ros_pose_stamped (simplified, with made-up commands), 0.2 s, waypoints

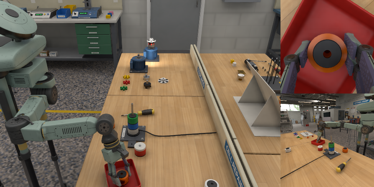R 700 -410 36, 26 -23 -94, -65 -76 0, 55. Base. Camera 838 -1132 848, -7 87 -49, 100 7 -2
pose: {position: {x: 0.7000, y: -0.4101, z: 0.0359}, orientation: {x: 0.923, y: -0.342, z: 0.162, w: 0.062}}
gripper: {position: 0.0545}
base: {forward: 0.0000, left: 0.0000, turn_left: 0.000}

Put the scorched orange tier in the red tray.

pose: {position: {x: 0.6990, y: -0.4102, z: 0.0288}, orientation: {x: 0.923, y: -0.342, z: 0.162, w: 0.062}}
gripper: {position: 0.0489}
base: {forward: 0.0001, left: -0.0001, turn_left: 0.000}
